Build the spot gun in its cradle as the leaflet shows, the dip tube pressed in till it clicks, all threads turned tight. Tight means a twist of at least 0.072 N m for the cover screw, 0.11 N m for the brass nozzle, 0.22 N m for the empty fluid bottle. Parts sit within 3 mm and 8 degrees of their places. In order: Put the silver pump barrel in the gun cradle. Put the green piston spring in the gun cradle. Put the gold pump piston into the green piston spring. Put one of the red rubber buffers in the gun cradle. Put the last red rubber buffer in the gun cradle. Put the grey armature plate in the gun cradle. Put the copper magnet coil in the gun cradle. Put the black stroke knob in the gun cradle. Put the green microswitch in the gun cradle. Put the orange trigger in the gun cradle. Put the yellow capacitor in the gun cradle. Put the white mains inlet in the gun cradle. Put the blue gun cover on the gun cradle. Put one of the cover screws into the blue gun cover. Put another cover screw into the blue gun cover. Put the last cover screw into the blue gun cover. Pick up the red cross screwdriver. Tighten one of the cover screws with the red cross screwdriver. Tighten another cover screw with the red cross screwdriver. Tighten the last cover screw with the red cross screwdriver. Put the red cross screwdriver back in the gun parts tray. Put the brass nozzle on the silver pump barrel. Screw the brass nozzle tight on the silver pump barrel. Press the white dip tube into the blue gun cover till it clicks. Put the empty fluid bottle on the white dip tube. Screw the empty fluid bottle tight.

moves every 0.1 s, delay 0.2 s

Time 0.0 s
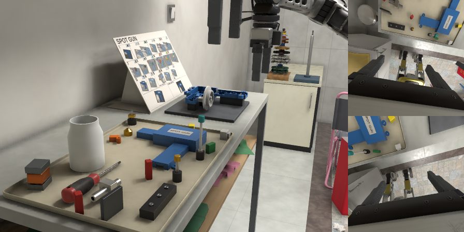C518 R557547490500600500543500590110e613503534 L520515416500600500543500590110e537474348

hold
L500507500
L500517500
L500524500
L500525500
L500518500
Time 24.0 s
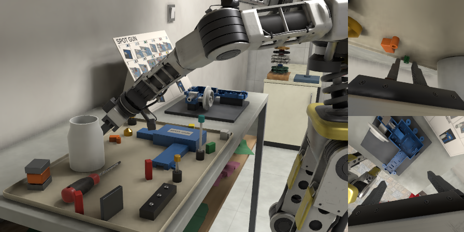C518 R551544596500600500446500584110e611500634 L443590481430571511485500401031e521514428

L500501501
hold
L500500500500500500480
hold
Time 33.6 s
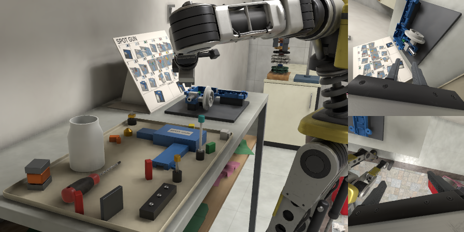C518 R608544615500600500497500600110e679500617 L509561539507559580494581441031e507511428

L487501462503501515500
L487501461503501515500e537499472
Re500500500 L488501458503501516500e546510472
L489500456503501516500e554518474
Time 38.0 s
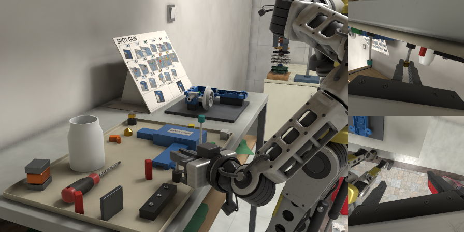C518 R608544615500600500497500600110e679500617 L499577433441509580420500440014e578519398

L489467509505498487500e484453498
L480471516509496477500e476455500
L476478521512495472500e474461503
L476484523512493471500
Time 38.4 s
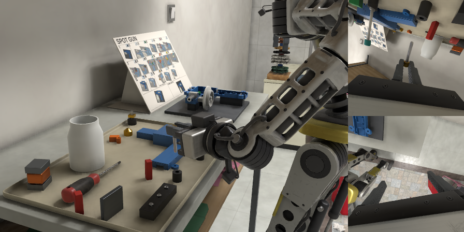C518 R608544615500600500497500600110e679500617 L496563436441514579422514439014e575502397

L477488525512491470500
L477489526512490470500
L478491528512490471500
L480492529512489471500
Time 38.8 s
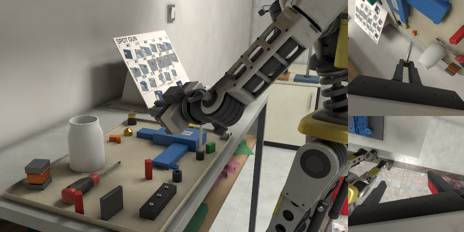C518 R608544615500600500497500600110e679500617 L485556447441528576446557438014e564486399

L481493530511487471500
L482493531511486472500
L484494532511485472500
L486495533511484473500
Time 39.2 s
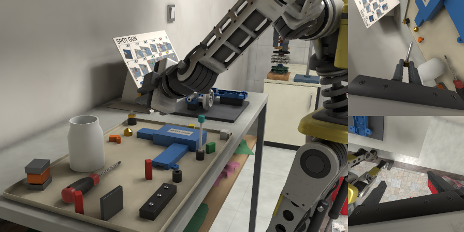C518 R608544615500600500497500600110e679500617 L476552460444541572489582444014e554477403

L487495535510483473500
L488495536510483474500
L490496537510482475500
L492496538510480475500
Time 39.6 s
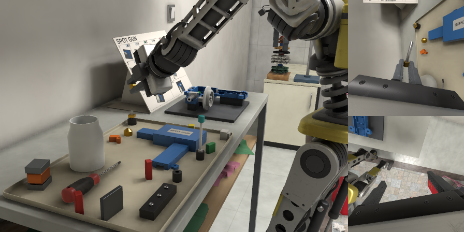C518 R608544615500600500497500600110e679500617 L470550475447554565537584460014e544471409

L493497538509479475500
L495497539509479476500
L497498540508478477500e473545495
L499498540508477478500e468553501
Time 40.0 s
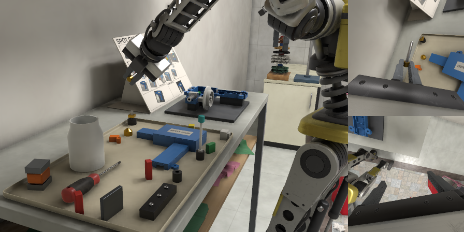C518 R608544616500600500497500600110e679500617 L467549492452566558575565488014e534472414

L501499540507476478500
L503500540506475479500
L505501540506474480500
L507501540506473480500e466570549
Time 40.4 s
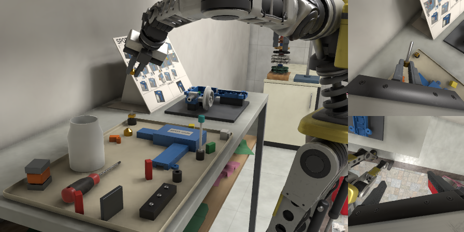C518 R608544615500600500497500600110e679500617 L468549510458576549591535524014e519495415

L511502541505472481500e470553561
L514502542504472482500e476539564
L516503542504472482500e481524563
L518504541503471483500e486515561
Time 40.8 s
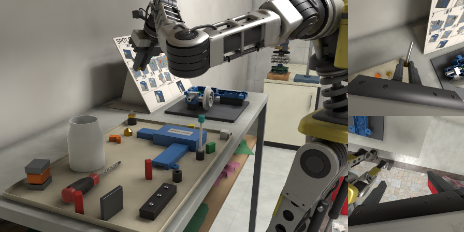C518 R608544615500600500497500600110e679500617 L471549528463584539579506562014e505524436

L520504541503471485500
L522504541503470485500
L524505540502470486500e499499553
L526506539501470487500e498487546
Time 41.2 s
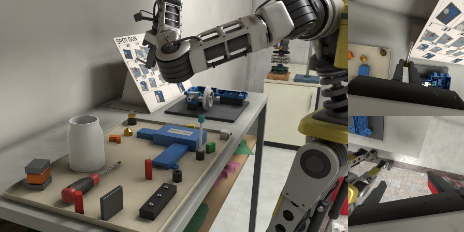C518 R608544616500600500497500600110e679500617 L480550547470591528543486589014e499532463

L528507538501469488500e500483544
L530508537500468489500e503482542
L533509536500468490500e506481541
L534511535500468490500e510484541
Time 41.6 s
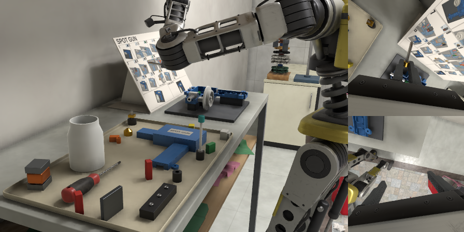C518 R608544615500600500497500600110e679500617 L492553564478596516495482598014e499529486

L536513534499468491500e515488542
L538515533498467492500e520493542
L540519531497467494500e526502541
L541525528496468495500e531509540
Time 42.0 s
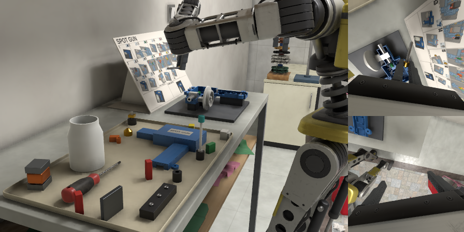C518 R608544615500600500497500600110e679500617 L507559579487599505447489584014e504522504

L539533525496470496500e533514534
L535538521497474496500e531516526
L522533512498484498500
L510524505499493499500
